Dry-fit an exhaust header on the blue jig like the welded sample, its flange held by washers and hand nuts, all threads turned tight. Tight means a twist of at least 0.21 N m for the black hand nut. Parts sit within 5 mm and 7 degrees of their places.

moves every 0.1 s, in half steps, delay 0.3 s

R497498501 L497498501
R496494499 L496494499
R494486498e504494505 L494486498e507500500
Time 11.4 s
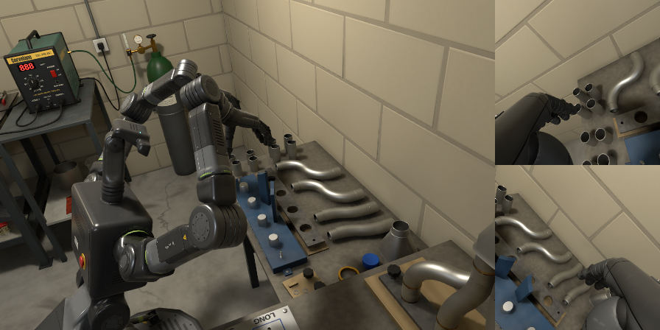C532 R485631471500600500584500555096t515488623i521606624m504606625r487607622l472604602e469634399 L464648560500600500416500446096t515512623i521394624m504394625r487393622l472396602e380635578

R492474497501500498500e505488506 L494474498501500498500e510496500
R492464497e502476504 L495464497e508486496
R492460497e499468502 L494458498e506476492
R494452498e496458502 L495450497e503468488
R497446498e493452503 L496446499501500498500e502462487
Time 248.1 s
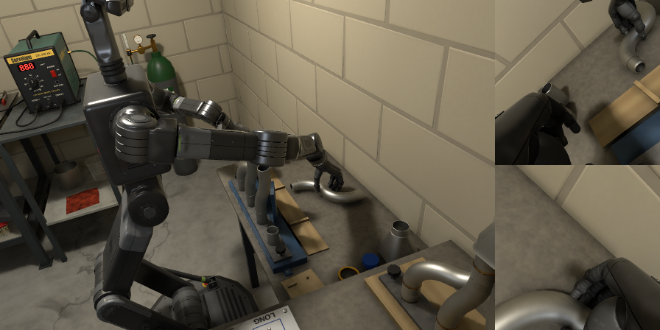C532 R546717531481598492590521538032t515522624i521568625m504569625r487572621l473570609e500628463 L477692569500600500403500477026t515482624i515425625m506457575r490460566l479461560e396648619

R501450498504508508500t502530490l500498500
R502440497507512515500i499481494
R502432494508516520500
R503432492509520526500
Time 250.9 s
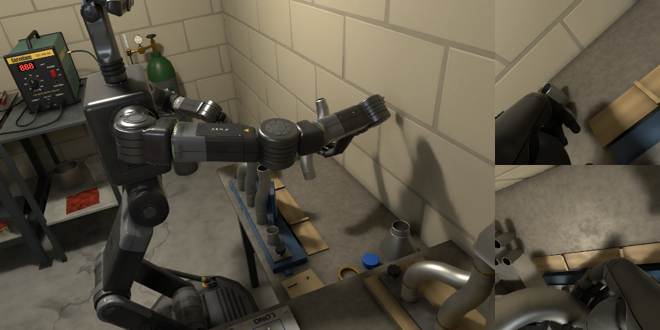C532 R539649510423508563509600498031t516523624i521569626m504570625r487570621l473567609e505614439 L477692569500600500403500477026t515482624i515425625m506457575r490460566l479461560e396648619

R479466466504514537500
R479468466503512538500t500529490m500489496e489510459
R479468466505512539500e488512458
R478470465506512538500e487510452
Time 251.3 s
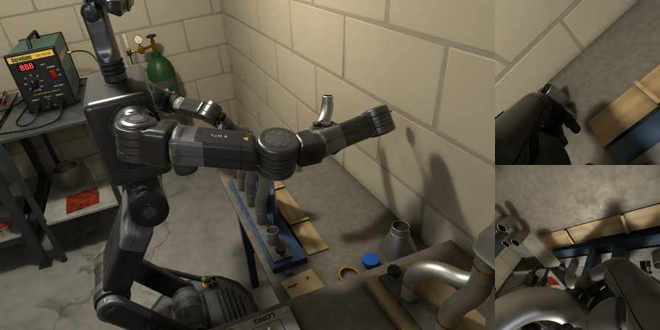C532 R536642504431487571483599501031t516524624i521569626m504570625r487570621l473567609e503617431 L477692569500600500403500477026t515482624i515425625m506457575r490460566l479461560e396648619

R476472464506512538500e482518449
R476474464504510537500e481516450
R475476466503510538500
R475476466503510538500
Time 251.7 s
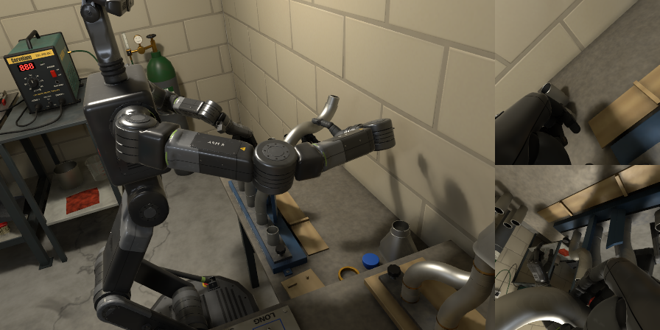C532 R533636497443468576458591507031t516524624i521569626m504570625r487570621l473567609e500620421 L477692569500600500403500477026t515482624i515425625m506457575r490460566l479461560e396648619

R476476464505508539500
R474480463506508538500
R473482465506508538500t499529491r501497500
R472484464505508539500
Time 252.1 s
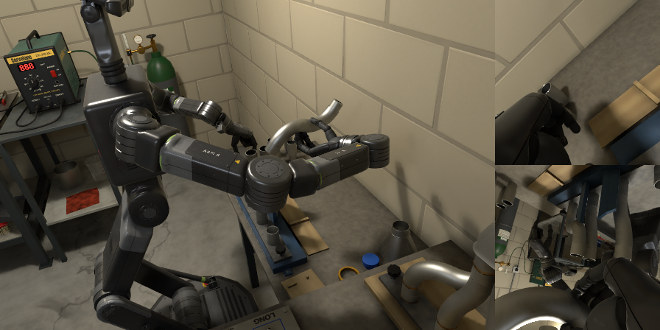C532 R529631490460454579436576512031t516524624i521569626m504570625r487570621l473567609e495623411 L477692569500600500403500477026t515482624i515425625m506457575r490460566l479461560e396648619

R473486465505508539500
R472488464505506539500
R470490465506506538500
R472492466505506535500
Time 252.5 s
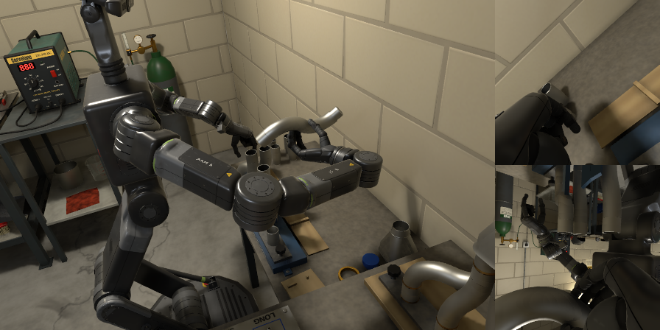C532 R525628483479443579419556518031t516523624i521569626m504570625r488570621l473567609e488625400 L477692569500600500403500477026t515482624i515425625m506457575r490460566l479461560e396648619

R481494478503504524500
R491496492
hold
hold
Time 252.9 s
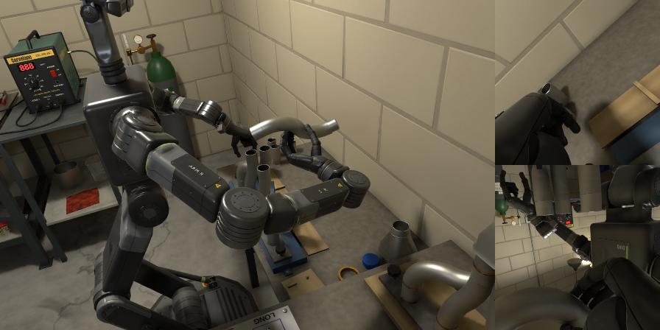C532 R521626476498437578408533524031t516523624i521569626m504570625r488570621l473567609e481626392 L477692569500600500403500477026t515482624i515425625m506457575r490460566l479461560e396648619

hold
hold
hold
R495496504
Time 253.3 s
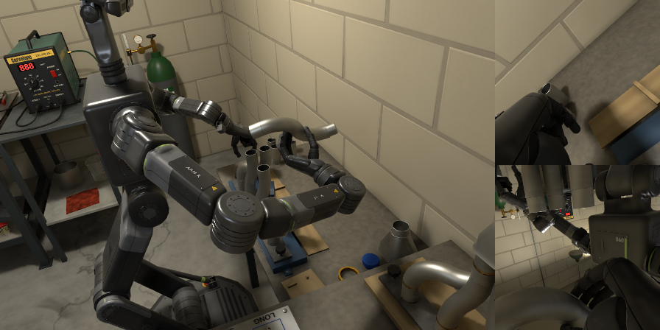C532 R521627475500437578408530524031t516523624i521569626m504570625r488570621l473567609e481626392 L477692569500600500403500477026t515482624i515425625m506457575r490460566l479461560e396648619

hold
hold
hold
R487496487503502514500
R476498474504504529500t498529491r500497499l500498500
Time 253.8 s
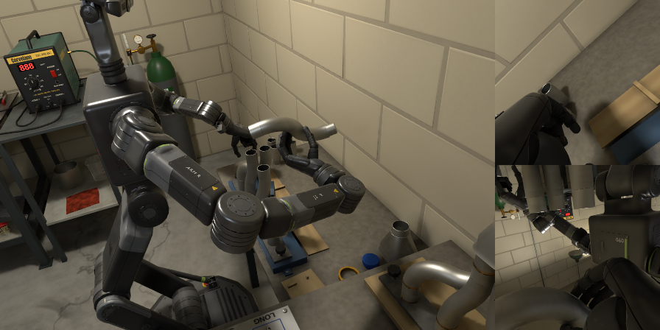C532 R520627476499437578408531524031t516523624i521569626m504570625r488570621l473567609e481626392 L477692569500600500403500477026t515482624i515425625m506457575r490460566l479461560e396648619

R470504465505506539500
R470506465505506539500
R472510466506506538500
R473512469506504538500e467484470
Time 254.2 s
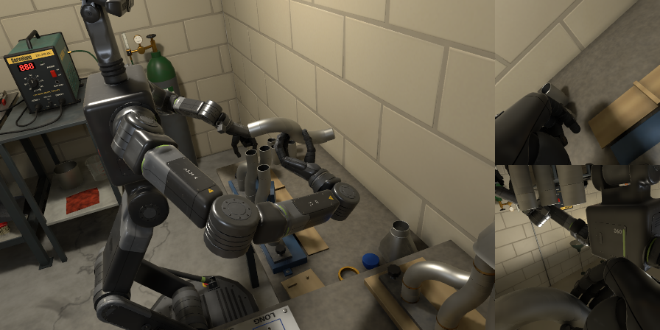C532 R518627471512437576405515527031t516523624i521569625m504569625r488569621l473566609e476625387 L477692569500600500403500477026t515482624i515425625m506457575r490460566l479461560e396648619

R473516472506504538500
R475518473506504538500
R477522477506504538500t498530490i500483495r500498500
R479524478507504539500
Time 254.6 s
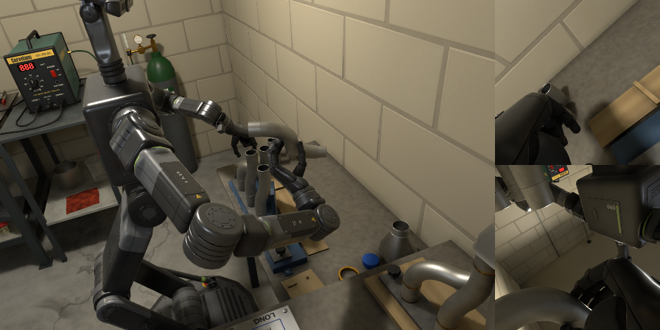C532 R513630464532440573406487530031t516523624i521568625m504569625r488569621l473566609e468623380 L477692569500600501403500477026t515482624i515425625m506457575r490460566l479461560e396648619

R479526481507504539500
R481528482507504539500
R482530483506502538500
R483532486506502538500
